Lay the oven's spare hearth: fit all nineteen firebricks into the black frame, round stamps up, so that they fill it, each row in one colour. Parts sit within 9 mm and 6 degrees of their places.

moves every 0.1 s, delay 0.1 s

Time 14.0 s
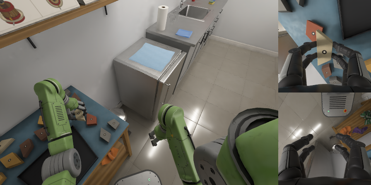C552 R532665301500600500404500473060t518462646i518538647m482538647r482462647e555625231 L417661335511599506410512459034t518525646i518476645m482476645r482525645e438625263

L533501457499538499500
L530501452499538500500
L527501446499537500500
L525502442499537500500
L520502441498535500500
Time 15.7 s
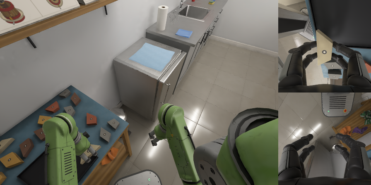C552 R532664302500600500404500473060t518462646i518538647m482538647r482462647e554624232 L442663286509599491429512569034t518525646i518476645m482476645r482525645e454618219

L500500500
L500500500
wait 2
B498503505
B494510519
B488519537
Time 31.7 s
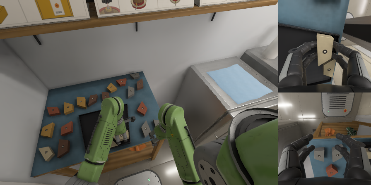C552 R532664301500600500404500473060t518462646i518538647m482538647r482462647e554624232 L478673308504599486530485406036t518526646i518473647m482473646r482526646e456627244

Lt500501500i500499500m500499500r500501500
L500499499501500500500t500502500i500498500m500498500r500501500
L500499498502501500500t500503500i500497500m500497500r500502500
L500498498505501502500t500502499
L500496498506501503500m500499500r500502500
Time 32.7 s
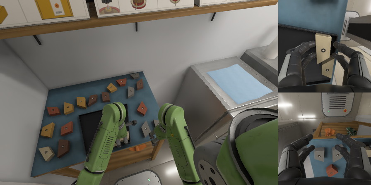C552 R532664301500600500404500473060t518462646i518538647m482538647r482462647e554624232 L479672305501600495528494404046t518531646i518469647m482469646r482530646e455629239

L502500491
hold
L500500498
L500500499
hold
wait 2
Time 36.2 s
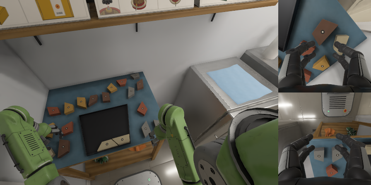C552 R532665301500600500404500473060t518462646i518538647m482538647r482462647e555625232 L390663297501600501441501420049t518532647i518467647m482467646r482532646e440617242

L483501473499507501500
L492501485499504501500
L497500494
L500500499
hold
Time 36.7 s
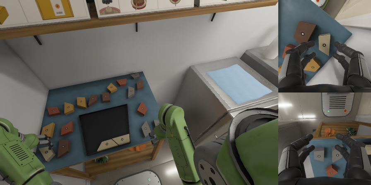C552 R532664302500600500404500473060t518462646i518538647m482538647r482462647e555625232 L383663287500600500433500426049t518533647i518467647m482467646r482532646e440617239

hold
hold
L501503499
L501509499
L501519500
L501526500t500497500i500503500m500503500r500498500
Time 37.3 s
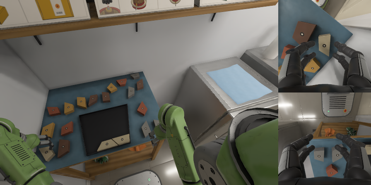C552 R532664302500600500404500473060t518462646i518538647m482538647r482462647e555625232 L383665287500600500433500426049t518533647i518467647m482467646r482532646e440618239

L501522500t500492500i500508500m500508500r500492500
L501513500501499501500t500497500i500504500m500504500r500496500
L501506499t500488497i500518496m500517496r500482496
Lt500499500i500503500m500503500r500497500
Lt500496499i500506499m500505499r500495499
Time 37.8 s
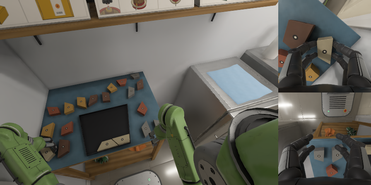C552 R532664301500600500404500473060t518462646i518538647m482538647r482462647e555625232 L383674287500600500434500425037t518526646i518474646m482474646r482526646e441623238

Lt500485496i500522493m500522493r500479493
Lt500474490i500536484m500536484r500464484
Lt500471487i500540480m500540480r500460480
Lt500473488i500538481m500538482r500463482
Lt500475489i500536483m500536483r500465483
Lt500476490i500535484m500535484r500466484
Lt500477491i500534484m500534485r500467485
hold
L501499500i500534485
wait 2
Lt500478491m500533485r500468486
hold
L501497500
L501493500
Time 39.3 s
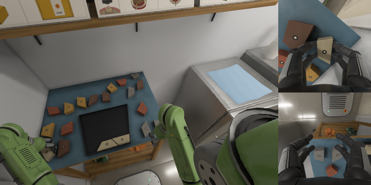C552 R532664301500600500404500473060t518462646i518538647m482538647r482462647e555625232 L383675287500600500434500425033t518525646i518475646m482475646r482524646e442623238

L500484499
L500475499
L503473502500502500500
L506480505500504500500
L517488514500510499500
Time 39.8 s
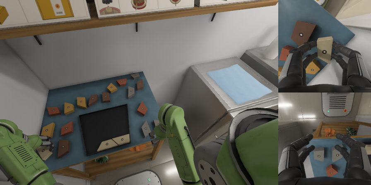C552 R532664301500600500404500473060t518462646i518538647m482538647r482462647e555625232 L384666288499600501433500426033t518525646i518475646m482475646r482524646e441619238

L532494527500519499500
L545496538500529500500
L555497543500537500500
L558498540500542500500e508499509
L555498533500543499500e507502508
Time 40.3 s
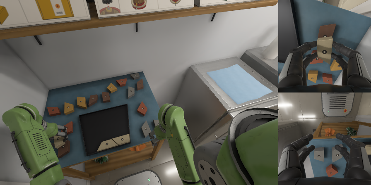C552 R532664301500600500404500473060t518462646i518538647m482538647r482462647e555625232 L402662303500600500409500459033t518525646i518475646m482475646r482524646e444617241

L549499523501544499500e507501505
L543499514501544499500e508500500
L538500504501544499500e508501495
L534500495501544499500e508505489
L528501485500543499500e508505482
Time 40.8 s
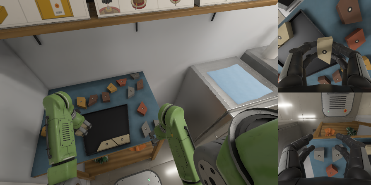C552 R532664301500600500404500473060t518462646i518538647m482538647r482462647e554625232 L427662314500600500408500539033t518525646i518475646m482475646r482524646e448617242

Re500499500 L522502475500543500500e507505474
Re500498500 L517502470500540499500e507504470
L511503469500534499500
L506502475500525500500
L503501484499514500500
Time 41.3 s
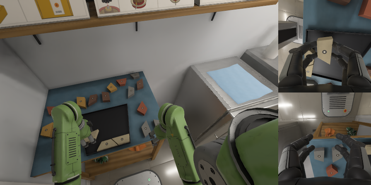C552 R532664301500600500404500473060t518462646i518538647m482538647r482462647e554624232 L438663302500600501459499591033t518525646i518475646m482475646r482524646e452619228

L501500492499506500500
hold
hold
hold
hold
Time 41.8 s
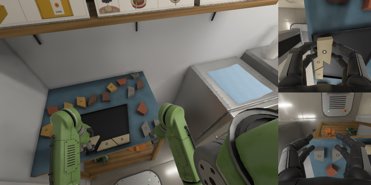C552 R532664301500600500404500473060t518462646i518538647m482538647r482462647e554624232 L439663298500600500472500596033t518525646i518475646m482475646r482524646e453618224

L500503499
L500508499
L500515500
L500521500500501500500t500483494i500526490m500526490r500475491
L500519499t500494499i500509498m500509498r500491498
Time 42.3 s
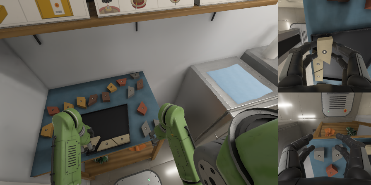C552 R532664302500600500404500473060t518462646i518538647m482538647r482462647e554624232 L439667298500600500471500596033t518525646i518475646m482475646r482524646e453620224

L500511499t500501500i500499500m500499500r500501500
L500504499t500501500i500499500m500499500
Lt500501500i500499500m500499500r500501500
Lt500502500i500499500m500499500r500502500
L500500500499500499500t500503500i500497500m500497500r500502500
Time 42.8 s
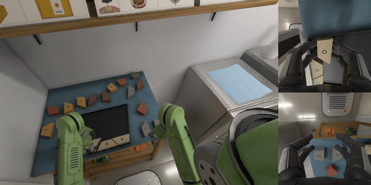C552 R532664302500600500404500473060t518462646i518538647m482538647r482462647e554624232 L439672298500600500472500596038t518527646i518473647m482472646r482527646e453623223

L500499500497500499500i500498500r500502500
L500498499496500499500i500498500
L501499497497500499500r500502500
L502500494498500499500i500499500
L503500490t500501500i500499500
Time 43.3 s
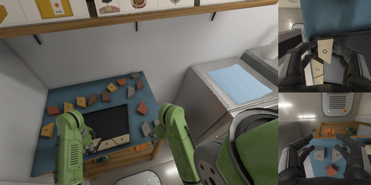C552 R532664301500600500404500473060t518462646i518538647m482538647r482462647e554624232 L439672297502600495472505596044t518530646i518470647m482470646r482530646e452621225

L504499487
L504500487
L503500490
L502500494
hold
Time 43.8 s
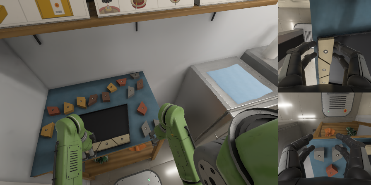C552 R532664302500600500404500473060t518462646i518538647m482538647r482462647e554624232 L441672291502600495472505596046t518531646i518469647m482470646r482531646e453621220

hold
Lt500499500
hold
hold
L500494501t500499500r500499500
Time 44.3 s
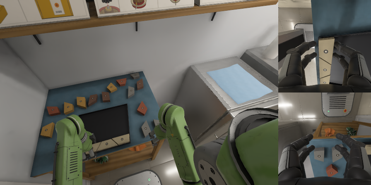C552 R532664301500600500404500473060t518462646i518538647m482538647r482462647e554624232 L441672291502600495472506596046t518531647i518469647m482470646r482531646e453621220

L499487502t500502500i500497500m500496500r500502500
L499479502502500501500t500508500i500491500m500491500r500508500e499498503
L499475503503498501500t500510500i500490500m500490500r500510500e499501503
Re500499500 L498481512503493501500e498504511
L494490523503485502500
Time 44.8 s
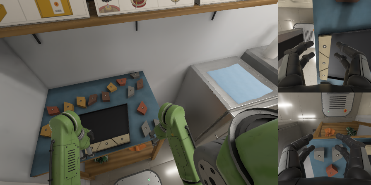C552 R532663302500600500404500473060t518462646i518538647m482538647r482462647e554623232 L440662294501600499468502595064t518540647i518460647m482461646r482540646e453620222

L488496537501474501500
L480497548500465500500e490499550
L471497549500459500500e487495550
L464498542501455501500e485494544
L458499530501454501500
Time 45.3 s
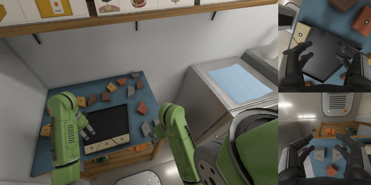C552 R532663301500600500404500473060t518462646i518538647m482538647r482462647e554623231 L428660316500600499417501556066t518541647i518459647m482459646r482541646e447619245

L452500519501455501500
L447501507501456501500
L446502498501459501500
L454502492501467501500
L466502491501477501500
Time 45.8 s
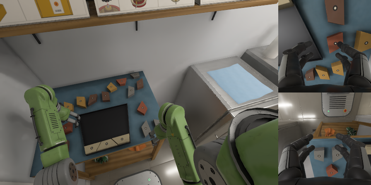C552 R532663301500600500404500473060t518462646i518538647m482538647r482462647e555623232 L404661321501600499401501489066t518541647i518459647m482459646r482541646e439620256

L481501493501487501500
L493500496
L499500498500499501500
hold
hold
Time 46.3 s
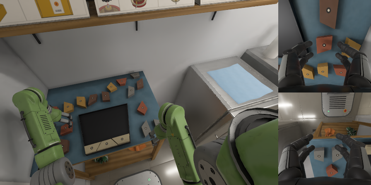C552 R532663301500600500404500473060t518462646i518538647m482538647r482462647e555623232 L397661319500600500404500472066t518541647i518459647m482459646r482541646e435621256

hold
L502504499
L502509499
L502519499
L501526499t500497500i500503500m500503500r500497500e503510495
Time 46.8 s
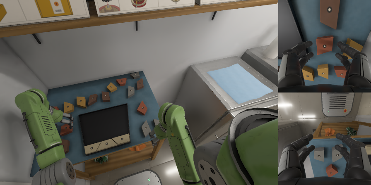C552 R532663301500600500404500473060t518462646i518538647m482538647r482462647e555623232 L397664319500600500404500472066t518541647i518459647m482459646r482541646e435623256

L501522499t500491500i500508500m500508500r500492500
L501513499501500501500t500497500i500504500m500504500r500496500
L501505499t500488498i500518497m500518497r500482497
L501501499t500500499i500503500m500503500r500496500
Lt500497500i500504500m500504500r500496500
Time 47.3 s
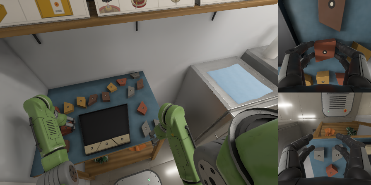C552 R532663301500600500404500473060t518462646i518538647m482538647r482462647e555623232 L397673319500600500404500472052t518534646i518466646m482467646r482534646e436627254

Lt500485497i500520495m500520495r500479495
Lt500473492i500536487m500536487r500463487
Lt500470490i500542483m500541483r500457483
Lt500472491i500539485m500539485r500460485
Lt500474492i500537486m500537486r500463486
Lt500476493i500535488m500534488r500466488
L500495499t500477494i500534489m500533489r500467489
L500489499t500478494i500533489
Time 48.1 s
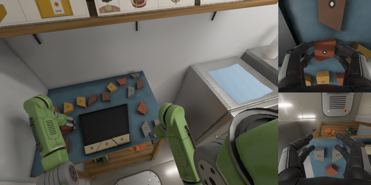C552 R532663301500600500404500473060t518462646i518538647m482538647r482462647e555623232 L397673319500600500404500472050t518533646i518467646m482467646r482533646e436627254

L501479499i500532489m500532489r500468489
L501471499m500532490r500468490
L502474500500502500500
L504483502500507500500
L511491505499517500500
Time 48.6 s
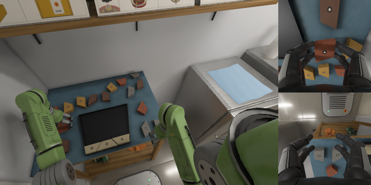C552 R532663301500600500404500473060t518462646i518538647m482538647r482462647e555623232 L398663319499600501403500474050t518533646i518467646m482467646r482533646e436622255

L518495507499527500500
L526497505500537500500
L532498501500545499500
L536498495500548499500
L538500488500549500500
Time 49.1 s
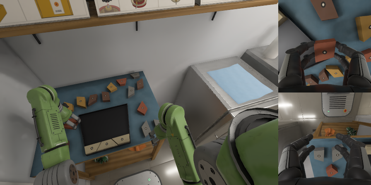C552 R532663301500600500404500473060t518462646i518538647m482538647r482462647e555623231 L410661321500600500407500537050t518533646i518467646m482467646r482533646e440619254

L539501481501548500500
L538502477500546499500
L533503477500538499500
L526503480500528500500e509504477
Re500500500 L515502487499516499500e505508487
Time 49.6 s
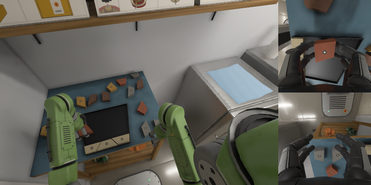C552 R532663302500600500404500473060t518462646i518538647m482538647r482462647e554623232 L429662312500600501462499592050t518533646i518467646m482467646r482533646e448617240

L506501493499507499500
hold
hold
hold
L501499499500500500500
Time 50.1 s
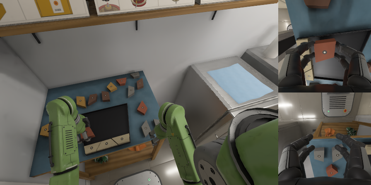C552 R532662301500600500404500473060t518462646i518538647m482538647r482462647e555622232 L432662309500600500472500596050t518533646i518467646m482467646r482533646e450619236

L501500499
L501503499
L501507500
L501515500e501504497
L501521499t500484496i500524493m500524493r500476493
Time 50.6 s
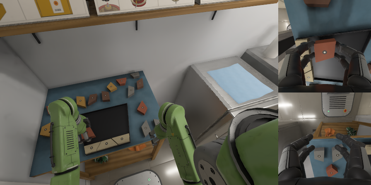C552 R532662301500600500404500473060t518462646i518538647m482538647r482462647e554622232 L432664309500600500472500596050t518533646i518467646m482467646r482533646e450620236

L501518498t500495499i500509499m500508499r500492499
L500511499t500501500i500499500m500499500r500501500
Lt500501500i500499500m500499500r500501500
Lt500501500i500499500m500499500r500501500
L501499499499500500500t500502500i500498500m500498500r500502500
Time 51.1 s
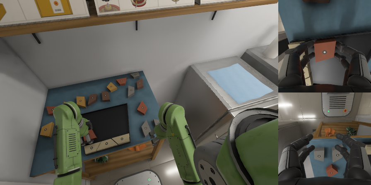C552 R532662301500600500404500473060t518462646i518538647m482538647r482462647e554622232 L432671309500600500472500596054t518535646i518465646m482465646r482536646e450622235

L500498500496500499500t500503500i500497500m500497500r500503500
L499496502489500497500t500503500r500503500
L499495502484500496500i500498500m500498500r500502500
L500495499487501496500m500498500
L502497495493501498500i500499500
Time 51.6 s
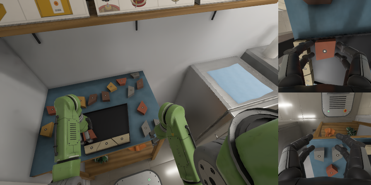C552 R532662301500600500404500473060t518462646i518538647m482538647r482462647e555622231 L432669309505598482473519594061t518539646i518462646m482462646r482539646e448616246

L504498489i500499500
L504499484
L504499483
L503499487
L502500493
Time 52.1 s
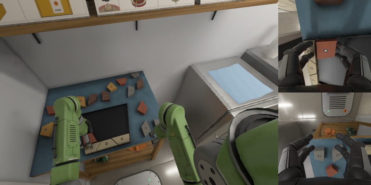C552 R532662302500600500404500473060t518462646i518538647m482538647r482462647e554622232 L434669303505598480473520594062t518539646i518462646m482461646r482539646e448615242

L501500497
hold
hold
Lr500499500
Lt500499500
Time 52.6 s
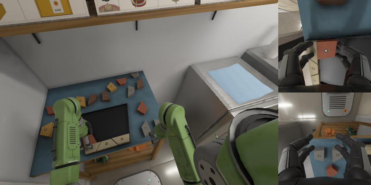C552 R532662301500600500404500473060t518462646i518538647m482538647r482462647e554622231 L434669302505598480473521594062t518540646i518462646m482461646r482540646e449615240

Lr500498500
hold
L500497500
L500493501t500498500
L500487502503500501500t500500501i500498500m500498500r500500501e501499498
L500480501508500502500t500502500r500501500
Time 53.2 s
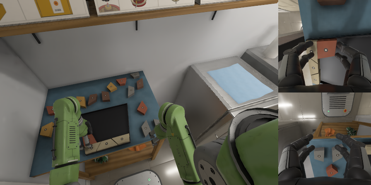C552 R532662301500600500404500473060t518462646i518538647m482538647r482462647e554622232 L434668302505598480473521594061t518539646i518462646m482461646r482539646e449614240

L505481501512504502500i500498500r500502500
L512488505513510503500
L524495513510520502500
L536497523505532500500
L545497530502540499500
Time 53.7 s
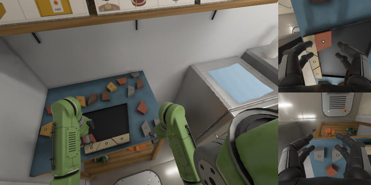C552 R532662302500600500404500473060t518462646i518538647m482538647r482462647e554622232 L439660306500600498488502599065t518541646i518460646m482460646r482541647e451617234

L550498534501544499500
L552498535500546500500
L553498535500547500500
L553498534501547499500
L553499534501547498500
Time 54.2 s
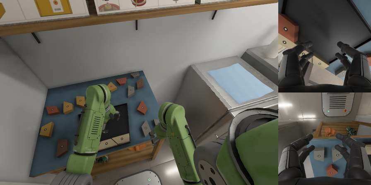C552 R532662301500600500404500473060t518462646i518538647m482538647r482462647e554622232 L465659323499600499564502577066t518541646i518459646m482460646r482541647e455613250

L552500534501547498500
L552500534501547499500
L551501533501546499500
L550501532501544498500
L542501527501538498500
